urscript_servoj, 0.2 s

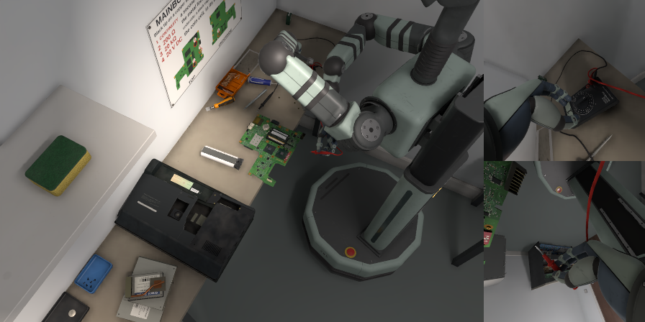R joints 74 1 87 110 41 -16 117, 170 214 824, -32 94 -12, -67 -31 -68, 5, tips 12 29 104, 20 46 105, 5 47 105, -8 35 47. L joints 124 18 43 105 14 -6 -59, 497 9 828, -1 0 -100, -51 86 0, 27, tips 13 -19 104, 20 -58 106, 6 -59 105, -8 -34 56. Torso joints 612. Base. Camera -184 821 1971, 38 -30 -87, -67 -74 -4
servoj([1.2961, 0.0236, 1.5211, 1.9195, 0.7222, -0.2834, 2.0428]) # right
rq_move(239) # right
set_thumb([0.012, 0.029, 0.104]) # right
set_index([0.020, 0.046, 0.105]) # right
set_middle([0.005, 0.047, 0.105]) # right
set_ring([-0.008, 0.035, 0.047]) # right
servoj([2.1588, 0.3191, 0.7454, 1.8287, 0.2506, -0.1023, -1.0362]) # left
rq_move(168) # left
set_thumb([0.013, -0.019, 0.104]) # left
set_index([0.020, -0.058, 0.106]) # left
set_middle([0.006, -0.059, 0.105]) # left
set_ring([-0.008, -0.034, 0.056]) # left
set_torso([0.612])
set_base([0.000, 0.000, 0.0000])

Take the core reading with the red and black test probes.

rq_move(255) # right
set_thumb([0.014, 0.040, 0.101]) # right
set_index([0.019, 0.042, 0.104]) # right
set_middle([0.005, 0.041, 0.102]) # right
set_ring([-0.008, 0.036, 0.047]) # right
servoj([2.2152, 0.3996, 0.7389, 1.9829, 0.3939, 0.1186, -0.7629]) # left
rq_move(183) # left
set_thumb([0.013, -0.021, 0.104]) # left
set_index([0.020, -0.056, 0.106]) # left
set_middle([0.006, -0.057, 0.105]) # left
set_base([0.000, 0.000, -0.0001])
